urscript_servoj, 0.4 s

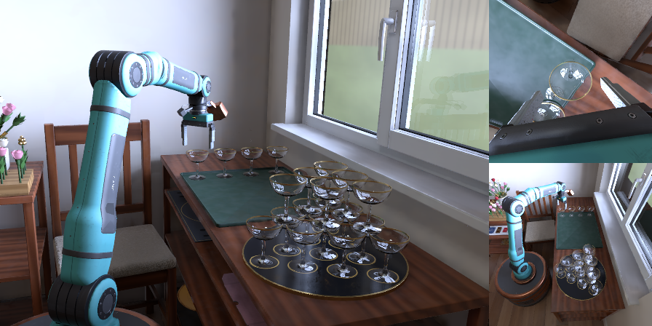R joints -88 15 88 0 77 9, 84 741 902, 0 0 -100, -98 18 0, 110. Base. Camera 743 -934 1295, -26 93 -25, 96 28 3
servoj([-1.5401, 0.2538, 1.5359, -0.0044, 1.3483, 0.1526])
rq_move(0)
set_base([0.000, 0.000, 0.0000])

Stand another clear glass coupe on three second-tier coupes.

servoj([-1.5399, 0.2557, 1.5602, -0.0021, 1.3209, 0.1519])
set_base([0.000, 0.000, 0.0003])
